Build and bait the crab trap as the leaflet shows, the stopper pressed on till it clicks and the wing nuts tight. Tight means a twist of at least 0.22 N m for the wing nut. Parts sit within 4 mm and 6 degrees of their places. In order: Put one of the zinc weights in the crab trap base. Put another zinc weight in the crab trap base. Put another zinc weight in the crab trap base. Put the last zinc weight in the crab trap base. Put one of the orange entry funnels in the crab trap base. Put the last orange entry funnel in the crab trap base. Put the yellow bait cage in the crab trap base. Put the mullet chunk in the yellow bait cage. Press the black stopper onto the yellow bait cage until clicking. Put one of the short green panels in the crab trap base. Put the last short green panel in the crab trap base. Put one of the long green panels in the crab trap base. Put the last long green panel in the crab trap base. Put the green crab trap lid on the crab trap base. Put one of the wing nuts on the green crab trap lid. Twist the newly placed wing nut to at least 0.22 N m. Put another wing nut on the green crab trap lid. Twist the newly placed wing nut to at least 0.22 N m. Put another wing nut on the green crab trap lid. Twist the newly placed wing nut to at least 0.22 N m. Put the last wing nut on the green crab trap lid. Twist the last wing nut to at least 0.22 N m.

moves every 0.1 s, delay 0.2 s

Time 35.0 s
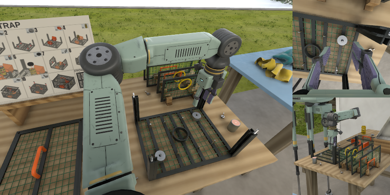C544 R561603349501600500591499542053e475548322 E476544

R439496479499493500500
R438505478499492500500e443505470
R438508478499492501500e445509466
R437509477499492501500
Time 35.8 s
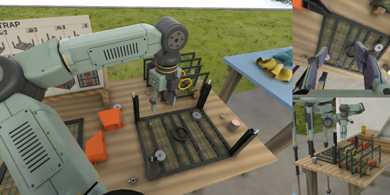C544 R514595333501600501582499558065e433545294 E476544

R438509478499492501500
R438508478499492501500
R438509478499492501500e480508434
R438509478499492500500e486505431
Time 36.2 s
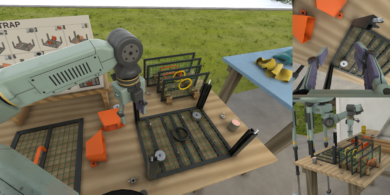C544 R487598323500600501574499568065e415553270 E476544

R438508478499491500500e491509434
R438508478500491501500e499502436
R437509478500492501500e504501439
R438508478499492501500
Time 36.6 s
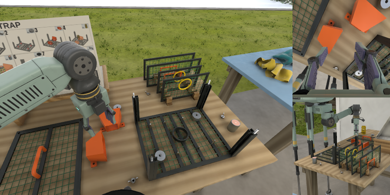C544 R461602314501600500565499576065e409557241 E476544

R438509478499492501500e507507453
R439508478500492501500e512496458
R438508478500491501500e512497463
R438507478500491501500e508506474
